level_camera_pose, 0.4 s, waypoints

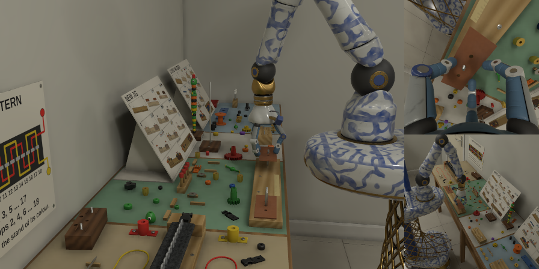R 192 429 1324, 3 100 -1, -99 3 11, 50, tips 0 -40 146, 25 17 146, -24 15 145. Base. Camera 503, 0 27 96, 100 1 0
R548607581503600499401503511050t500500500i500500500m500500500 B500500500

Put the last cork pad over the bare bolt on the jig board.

R548615581503600499401503511032t500506499i496496499m501498499
